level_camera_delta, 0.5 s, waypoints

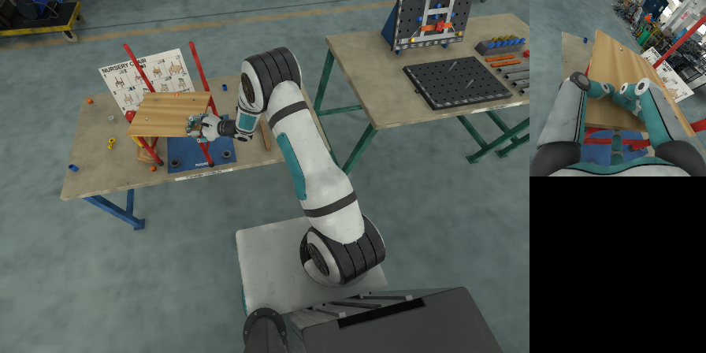R -303 732 621, -92 27 29, 38 37 85, 43, tips 0 -21 140, 5 -6 133, 10 5 136, -35 44 147, -16 -2 139. Base. Head -12 62. Camera 1033, 0 88 47, 100 0 0

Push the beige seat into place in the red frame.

R518486532497491498485t500508496i500504500m492499497r526468488l513501493 B500500500 E501500
